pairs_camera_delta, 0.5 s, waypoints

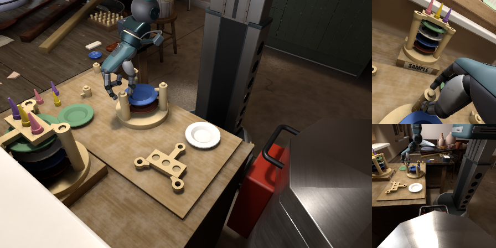R -184 -89 712, 7 84 53, -87 32 -38, 17, tips 14 24 124, 15 69 125, 7 43 71. Camera 1294, 5 -72 -70

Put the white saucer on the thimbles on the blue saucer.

position x=+74 y=-5 z=-23 rotation rx=+2.0 ry=-10.1 rz=-6.3 grip=+3 thumb thumb_x=+1 thumb_y=-1 thumb_z=+0 index index_x=+0 index_y=+1 index_z=+0 middle middle_x=-1 middle_y=+0 middle_z=+2
